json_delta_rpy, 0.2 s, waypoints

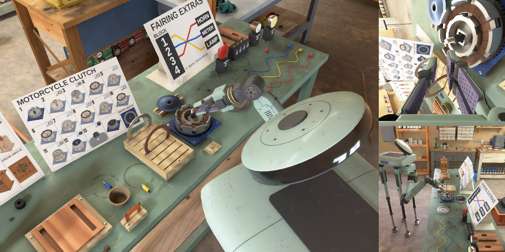R 697 -100 960, 58 54 -61, -51 -34 -79, 17. Base. Camera -126 379 1837, 62 -32 -72, -47 -88 -1

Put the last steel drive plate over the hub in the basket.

{"arm": {"position": {"x": 21.4, "y": 56.6, "z": 12.0}, "rotation": {"roll": -5.6, "pitch": 12.3, "yaw": -3.6}}}
